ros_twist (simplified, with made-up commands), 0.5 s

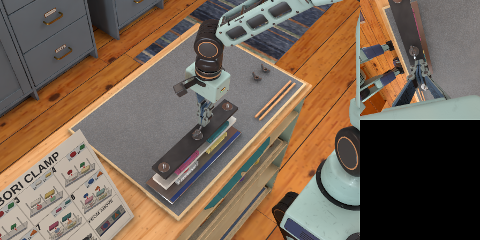R 417 66 160, 0 0 -100, 100 0 0, 0. Base. Camera -1 648 1064, 40 -47 -79, -75 -66 0

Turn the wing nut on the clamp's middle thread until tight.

twist: {linear: {x: -0.022, y: 0.020, z: -0.004}, angular: {x: 0.00, y: 0.00, z: 0.00}}
gripper: {position: 0.000}
cmd_vel: {linear: {x: 0.000, y: 0.000}, angular: {z: 0.000}}
